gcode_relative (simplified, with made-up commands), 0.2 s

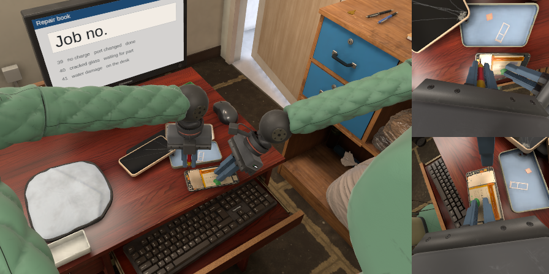R 607 -193 21, 19 65 -74, 96 -29 0, 13. L 662 -125 57, -2 1 -100, -51 -86 0, 13. Base. Camera 95 211 824, 58 -40 -71, -53 -85 4

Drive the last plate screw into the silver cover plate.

T2 G91 G1 X-0.4 Y-0.4 Z0.7 A0.1 B-0.4 C23.5 S0.0
